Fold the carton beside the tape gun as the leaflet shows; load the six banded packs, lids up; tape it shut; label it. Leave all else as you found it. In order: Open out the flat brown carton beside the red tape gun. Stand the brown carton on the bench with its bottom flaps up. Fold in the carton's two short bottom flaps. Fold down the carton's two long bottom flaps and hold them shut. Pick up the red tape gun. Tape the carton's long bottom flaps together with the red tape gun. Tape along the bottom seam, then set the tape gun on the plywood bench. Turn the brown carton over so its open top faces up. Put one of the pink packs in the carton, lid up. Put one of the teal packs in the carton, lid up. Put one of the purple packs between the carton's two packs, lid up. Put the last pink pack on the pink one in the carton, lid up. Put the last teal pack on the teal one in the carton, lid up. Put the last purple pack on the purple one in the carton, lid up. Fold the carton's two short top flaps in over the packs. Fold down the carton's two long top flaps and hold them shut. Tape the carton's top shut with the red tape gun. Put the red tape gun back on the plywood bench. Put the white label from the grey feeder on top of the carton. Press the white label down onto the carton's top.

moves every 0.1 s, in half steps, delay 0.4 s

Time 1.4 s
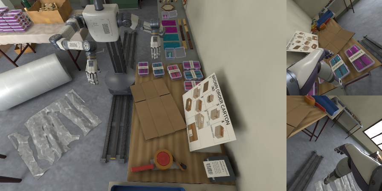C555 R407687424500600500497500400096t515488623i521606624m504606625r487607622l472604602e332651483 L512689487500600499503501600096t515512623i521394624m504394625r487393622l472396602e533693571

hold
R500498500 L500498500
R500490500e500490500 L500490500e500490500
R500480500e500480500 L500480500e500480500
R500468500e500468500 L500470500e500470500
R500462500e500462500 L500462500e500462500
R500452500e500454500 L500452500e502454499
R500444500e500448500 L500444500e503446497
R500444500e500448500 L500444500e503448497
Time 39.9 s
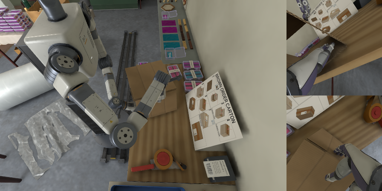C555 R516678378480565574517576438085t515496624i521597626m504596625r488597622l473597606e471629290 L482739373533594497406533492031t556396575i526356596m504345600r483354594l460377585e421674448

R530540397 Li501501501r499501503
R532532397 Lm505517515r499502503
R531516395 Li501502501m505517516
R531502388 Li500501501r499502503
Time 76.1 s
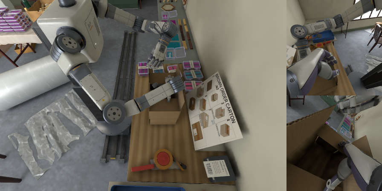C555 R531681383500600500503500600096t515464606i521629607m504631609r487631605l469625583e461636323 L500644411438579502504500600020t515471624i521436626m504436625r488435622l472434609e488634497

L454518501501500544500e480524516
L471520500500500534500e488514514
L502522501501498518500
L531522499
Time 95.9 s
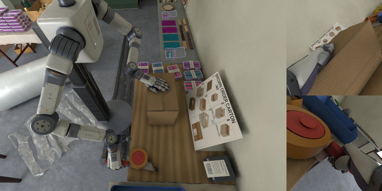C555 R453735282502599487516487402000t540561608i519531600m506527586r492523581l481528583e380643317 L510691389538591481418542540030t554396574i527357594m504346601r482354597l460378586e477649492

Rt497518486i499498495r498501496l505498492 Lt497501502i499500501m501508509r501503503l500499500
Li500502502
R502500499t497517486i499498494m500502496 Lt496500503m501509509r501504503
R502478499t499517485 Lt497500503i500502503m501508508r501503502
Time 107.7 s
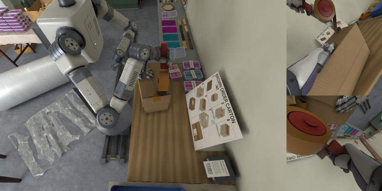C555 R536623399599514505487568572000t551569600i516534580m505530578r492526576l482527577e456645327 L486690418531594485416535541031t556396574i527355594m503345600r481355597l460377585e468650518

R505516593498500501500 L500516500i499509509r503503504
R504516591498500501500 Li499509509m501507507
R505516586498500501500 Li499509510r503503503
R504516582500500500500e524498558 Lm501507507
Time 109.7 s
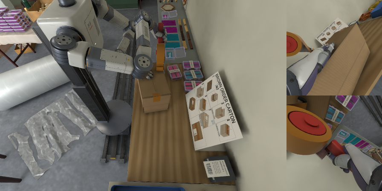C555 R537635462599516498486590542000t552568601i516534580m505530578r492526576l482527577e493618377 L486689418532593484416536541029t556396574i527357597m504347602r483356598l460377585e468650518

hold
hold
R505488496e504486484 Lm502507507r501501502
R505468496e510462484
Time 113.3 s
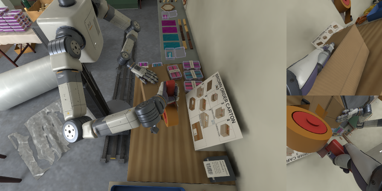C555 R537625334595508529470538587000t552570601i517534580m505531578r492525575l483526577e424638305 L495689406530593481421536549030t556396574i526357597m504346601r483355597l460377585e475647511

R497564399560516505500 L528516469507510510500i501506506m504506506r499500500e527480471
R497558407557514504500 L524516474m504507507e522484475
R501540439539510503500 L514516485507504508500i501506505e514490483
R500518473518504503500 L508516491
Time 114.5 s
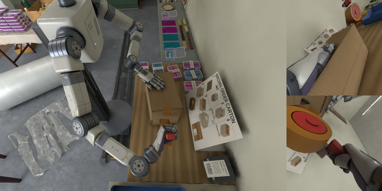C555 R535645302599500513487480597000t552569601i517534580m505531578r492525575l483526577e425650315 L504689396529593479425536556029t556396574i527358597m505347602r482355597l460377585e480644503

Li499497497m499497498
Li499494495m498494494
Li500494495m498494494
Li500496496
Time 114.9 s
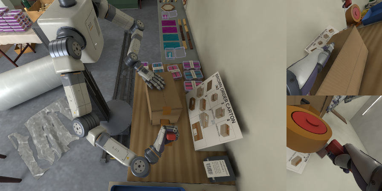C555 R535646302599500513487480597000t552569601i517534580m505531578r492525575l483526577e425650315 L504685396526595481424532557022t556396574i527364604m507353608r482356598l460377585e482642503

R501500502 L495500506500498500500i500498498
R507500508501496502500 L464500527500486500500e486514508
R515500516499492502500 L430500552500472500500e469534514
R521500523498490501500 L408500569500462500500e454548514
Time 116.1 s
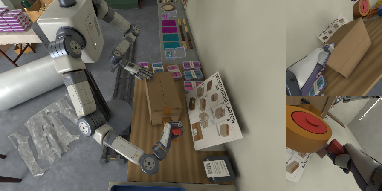C555 R542646309597501524476484596000t552569601i517534580m505531578r492525575l483526577e434647315 L483687413530595490410532530030t556396574i526356597m504346602r482355598l460377585e470653506

R500498529 Li501503504m500504504r501503503
R497498530 Li501504504m500505506r501504504
R497496530 Li501505505r501503504
R499498523t498518482 Li501505505
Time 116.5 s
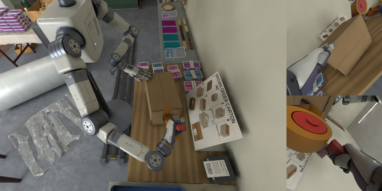C555 R545646314596501528472485595000t552569601i517534580m505531578r492525575l483526577e437647317 L483690413533594490411534530033t556396574i526354593m504343597r482352594l460377585e469654506

Lm501506507
Li501504504m501506508r502505506
R502498506507500504500 Lm501507508
Rt498519481 Li501504505m501508509r502505506
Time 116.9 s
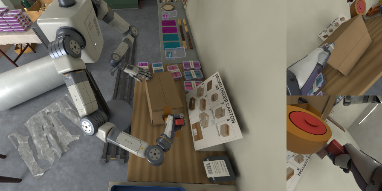C555 R544646318596501528472488595000t553568601i516534580m505531578r492526576l482527577e434649317 L483690413533594490411535529032t556396574i526354594m504343598r482353594l460377585e469654506

Li501503504m501507507r502505506
L498514501m501509509r502506506
R502500508 L498518501i501505506m501509510r502506506
R503498510509500503500 L498520501m501508509r502506506
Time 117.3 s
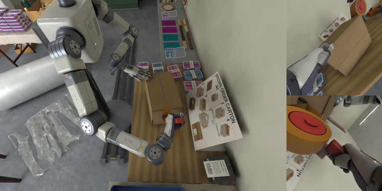C555 R544646319596502529471488595000t553568601i516534580m505531578r492526575l482526577e435648317 L483690413534594490411535529031t556396574i527355594m504344599r482354596l460377585e469654506

R505498511509498503500 Li501505506r502506507
R505490509 L497518503i501506507m501509510
R507476508 Lm501510511
R504462507
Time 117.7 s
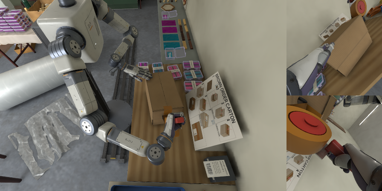C555 R544646319596502529471488595000t553568601i516534580m505531578r492526575l482527577e435648317 L483690413535593489411536528031t556396574i527355595m504345599r482354596l460377585e468654506

R504454505 Li501507507m501511511r502507508
R504450505e504498499 Li501507507m501511511
R506450505 Lm501511511
R506450505 Li500506507m501511511
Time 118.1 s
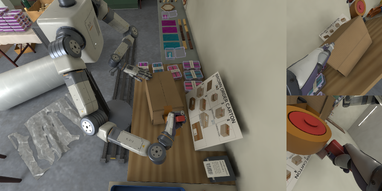C555 R545642320595502531470488595000t553568601i516534580m505531578r492526576l482527577e436647316 L483690413535593489411537528031t556396574i527356596m504345600r482354597l460377585e468654506

R506450505 Lr502506506
R504454513505502503500
R500464527498502501500 Lm500511511
R498474540492502500500
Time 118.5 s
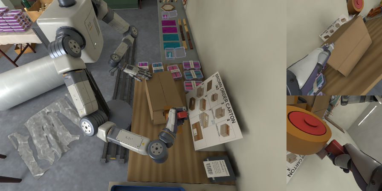C555 R545634320595502531469488595000t553568601i516534580m505531578r492526576l482527577e437645315 L483690413535593489412537528030t556396574i527356597m504346601r482355598l460377585e468654506

R496482543485502500500 Lm501511512
R496488543485502500500
R497490539483500499500t498518482 Li500506506
R496494537483500499500 Lm500510511
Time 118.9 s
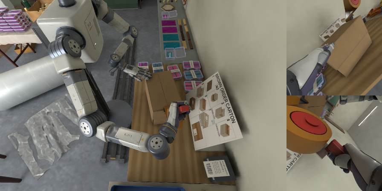C555 R545626324595503531469493595000t552569601i516534580m505531578r492525575l482526577e436644313 L483690413535593489412537528030t556396574i527356597m504346601r482355598l460377585e468654506

R498496536480500498500t498518481 Lm500510510
R497498539480500498500t499518481 Lm500510511
R499500540479500498500 Lm500511511
R499502544477500499500t500518480
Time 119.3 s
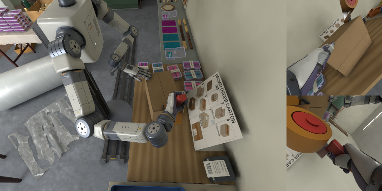C555 R544624332595505530470503595000t552569601i516534580m505531578r492525575l482526577e433643312 L483690413535593489412537529030t556396574i527357597m504346601r483355598l460377585e468654506

R497504553476500497500e494498495 Lr501505506
R495506560474498497500 Lm500510510
R496508564474498497500 Lm500510509
R497510566472500496500 Lr501504504
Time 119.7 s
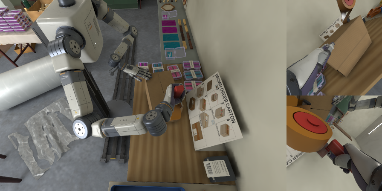C555 R543622339595507529470513595000t552570601i516534580m505531578r492525575l483525576e431642310 L483690413535593489412537529030t556396574i527357597m504346602r483355598l460377585e468654506

R497512568474500495500 Li499506506m500512511
R496512570474500495500
R497514568474498495500 Lm500512512r501505505
R498516570475498495500e516500506 Li499506507m500513512
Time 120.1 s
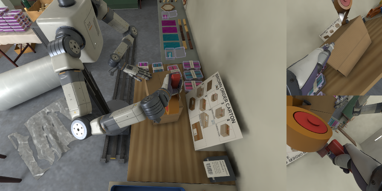C555 R541620352596510528471529591000t552570601i516534580m505531578r492525575l483525576e431640308 L482690413535593489412537529030t556396574i527357597m504346601r482355598l460377585e468654506

R497518568480498496500
R498518570484500496500t497517482
R497520568489500497500 Lm501513512
R498518555493500498500 Li499505506m501513513
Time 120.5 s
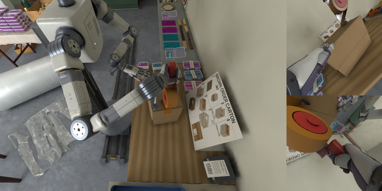C555 R540620363596512526471543586000t552569601i516534580m505531578r492525575l483525576e433637307 L482690413535593489412537529030t556396574i527357597m504346601r482355598l460377585e468654506

R501516531t497517483 Li499505505
R503514511502500499500 Lr501504504
Ri499501496 Li500504505m500512512
Li499505505
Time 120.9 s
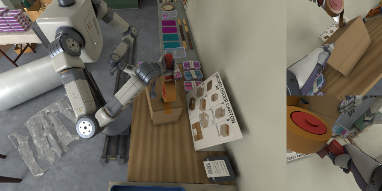C555 R538621377596514525472554579000t552569601i516534580m505531578r492525575l482526577e440636309 L483690413535593489412537529029t556396574i527357597m504347602r482356598l460377585e468654506

R506514505 Lr501504505
R500516529502498499500 Li499507506
R496518557498498499500 Li500505505m501513512r501504505
R492518578495498497500 Li500505505
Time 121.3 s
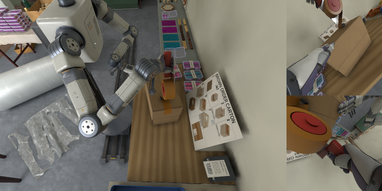C555 R538621378596514525472556578000t551569601i516534580m505531578r492525575l482526577e441636309 L482690413535593489412537529030t556396574i527356597m504346602r482356598l460377585e468654506

R492518584497498497500 Li500506506m501513512r502504504
R492520584498498499500 Li500505506r502503504
R492520584498498499500
R492520586498498499500t497517483 Lr501503503
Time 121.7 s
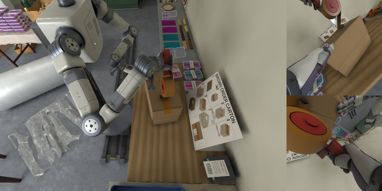C555 R536621387596515525471559575000t551569601i516534580m505531578r492525575l482526577e446638313 L482690413535593489412537529029t556396574i527357597m504347602r482355598l460377585e468654506

R492520590498498499500 Lr501507507
R492520590499500498500 Li499505505m500513513r501508507
R490520593499500498500 Lr500503502
R490518593499502498500 Lr500502501
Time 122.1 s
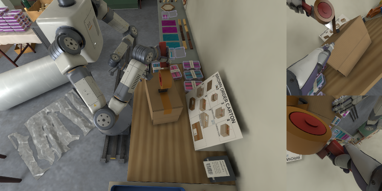C555 R534623403595515526471565570000t551568601i516534580m505531578r491525575l482526577e455641322 L482690413535593489412537529029t556396574i527357597m504347602r483355598l460377585e468654506

R490518593499500498500t498518483 Lm500511511r500502500
R492518592499500498500
R493518588502500499500 Li500504504r501503500
R492518584502502499500 Lm501512511r501503502
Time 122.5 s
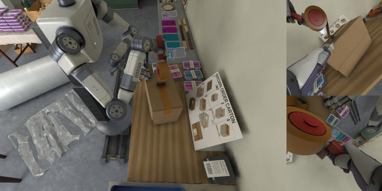C555 R531624418595516526471569566000t551568601i516534580m505531578r491525575l482526577e462644332 L483689413536593489412538529029t556396574i527358598m504347603r483357600l460377585e468654506

R491518580502502499500 Lm501512511
R492520578501500498500e516506560 Lr500499499
R492520578501500498500e523488543 Lm501513512
R494520571499500498500e530474531 Lm501513513
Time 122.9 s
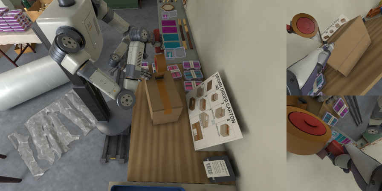C555 R528626436596516524472573562000t552568601i516534580m505531578r491526575l482526577e472646351 L482690413535593489412537529030t556396574i527356596m504346601r483356597l460377585e468654506

R494520562498502499500e531468528 Lr500503505
R496522556495500497500e529466527 Lr500504505
R495522552493500498500e529464527 Lm501514514r500504505
R495512547489500497500t497516484e533454532 Lr500503504
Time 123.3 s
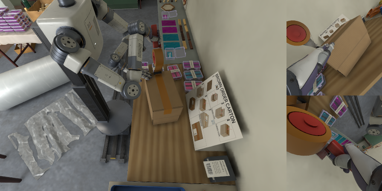C555 R526627449596517524472577558000t552568601i516534580m505531578r491526575l482527577e476644359 L482690413535593489412537529030t556396574i527356596m504346601r483355595l460377585e468654506

R492514544485500498500t498516484e534448536 Li500505506
R496518535482500497500e531448528
R501526523483500499500e527450519 Lm501514514r500504504
R502530514483500499500t498516483e523454514 Li500506506
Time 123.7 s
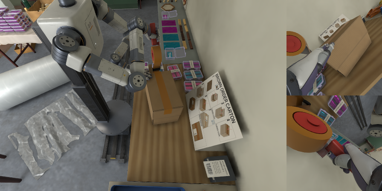C555 R525631460596517523474580553000t551570601i516534580m505531578r492525575l482525576e483637365 L483690413535593489412537529030t556396574i527356596m504346601r483355597l460377585e468654506

R501530510483500499500e521456513
R499520504e514470511 Lr500504505
R501508502 Lr500503504
Lm502513513r500504505
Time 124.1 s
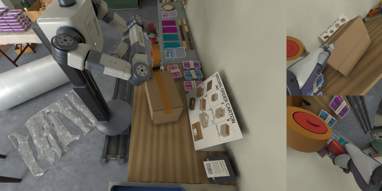C555 R524635466597516520476586545000t551570601i516534580m505531578r492525575l482525576e490626371 L483690413535593489412537529030t556396574i527356597m504346602r483355597l460377585e468654506

Lr500504504
R504500499494500502500 Lm502514513
Lr500503504
R502500499
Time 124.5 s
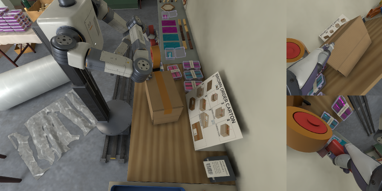C555 R523638467597516520477588541000t551570601i516534580m505531578r492525575l482525576e491622372 L483690413535593489412537529030t556396574i527357597m504346602r482355598l460377585e468654506

hold
R505502490497500503500 Lm501514512r500503503
R512506478495500504500 Li500505505
R517510468489500503500 Lr500503503
R514508464479500500500 Li500504505m501514513r499502502
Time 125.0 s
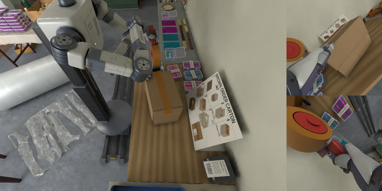C555 R524638467597517519477589540000t551570601i516534580m505531578r492525575l482525576e491622373 L483690413536593489412537529029t556396574i527357597m505346602r483355598l460377585e468654506

R510504472477500499500 Li500505506m501513512
Rt498515484 Li500504505r499502501
Rt497515484 Li499504505m501513513r499502501
Li499504504r499502501
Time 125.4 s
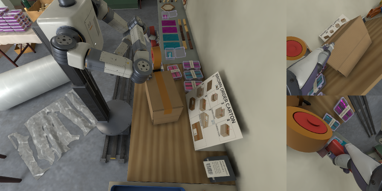C555 R525639463596518519476590537000t551570601i516534580m505531578r492525575l483525576e491621369 L483690413536593489412537529029t556396574i527357597m505347602r483356599l460377585e468654506

Li499505505r499502500
R504506493 Li499506506r499501499
R504516493l506500493 Li499504504r499500498
R502528493 Lm501514513r499501499
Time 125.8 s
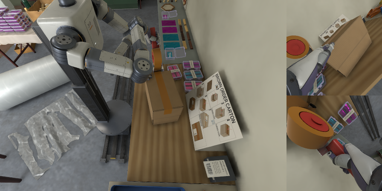C555 R526639461597519518477592532000t550570601i517534580m505531578r492525576l483524575e492620369 L483690413536593489412537529029t556396574i527357597m505347602r483356599l460377585e469654506

R504536493 Lr499499497
R504540493 Lr499498497
R504540493 Li500505505r500501501
R503536491492500500500 Lr501499501
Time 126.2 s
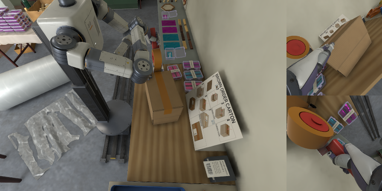C555 R526641461597519518476592532000t550570601i517534580m505531578r492525575l483524575e491622369 L483690413535593488412537529030t556396574i527356597m505346602r482355596l460377585e468654506

R506514479499500502500 Li500505506
R507494469507500502500 Lr501500502
R508480458514500504500e495496441 Lm500516515
R510478455516500504500e492496440
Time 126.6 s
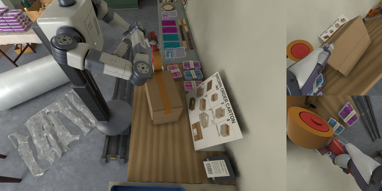C555 R526648461597519518477592532000t550571601i517534580m505531578r492525575l483524575e490625368 L483690413535593488412537529030t556396574i527356596m505346601r481355595l460377585e468654507

R511478455514500504500e490496440 Lr500501502
R509480462511498503500e489498449 Li498506506r500502502
R503488491e500494485
R499494523494498500500e511492530 Li498505505m499517515r499500500
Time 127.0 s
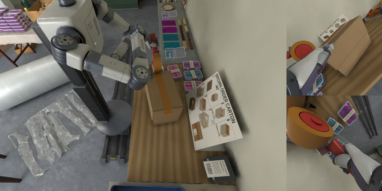C555 R526646457596518519475587542000t550570601i517534580m505531578r492525575l483524575e488626359 L483690413535593488412537529030t556396574i527356596m505346601r482354596l460377585e468654507

R497496551487498500500e521488563 Li498505506r500502502
R493492561487498500500t496515485e521486569 Li499505506m500516515
R496494543489498499500t495515485e514488548 Lm500516516r501501501
Rl506499492e508490520 Lm500517516r500501501
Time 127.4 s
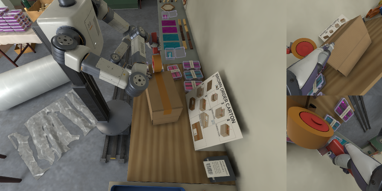C555 R527643452596518521474582551000t550570601i517534580m505531578r492525575l483524575e486627354 L483690413535593488412537529030t556396574i527356596m505346601r482354596l460377585e469654507

R502500499t495515485 Li499505505m500517516r500501502
Rt495515485 Lm499516515r500502502
Rt494515486 Lm500516515r500502502
R502476499499500502500
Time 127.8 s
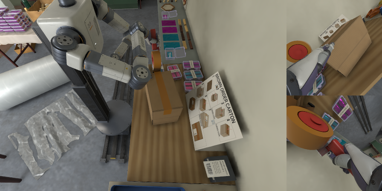C555 R526642462596518520475585546000t550570601i516534580m505531578r492525576l483524575e489625365 L483690413535593488412537530030t556396574i527356597m505346601r483354596l460377585e469654506

R505430496501500504500
R507394488506498505500
R507390475506498507500e519444480
R511410453508498506500e508458458 Lr500502502
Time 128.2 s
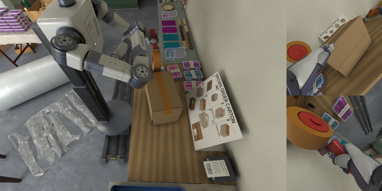C555 R526642462596518521474585545000t549570602i516534580m505531578r492525576l483524575e490625365 L483690413535593488412537529030t556396574i526356597m504346602r482355597l460377585e469654506

R515432426507500504500e496474430 Li499505506
R519456402509500503500e479494402 Lm500516514
R520470385511500503500e464498381 Lr500502503
R519480377511500503500e450504375 Li499505505
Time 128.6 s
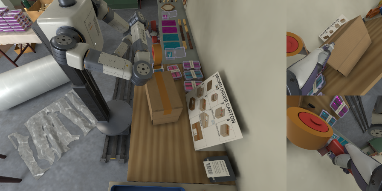C555 R526626460596519522472583549000t549570602i516534580m505531578r492525576l483524575e492618364 L483690413535593488412537529030t556396574i527356597m504346602r482355597l460377585e469654506

R521482375511502503500e439502374 Lm500517515
R522490379519506513500e431498383
R524500386531512533500 Li500505505r500502502
R524510393542516548500
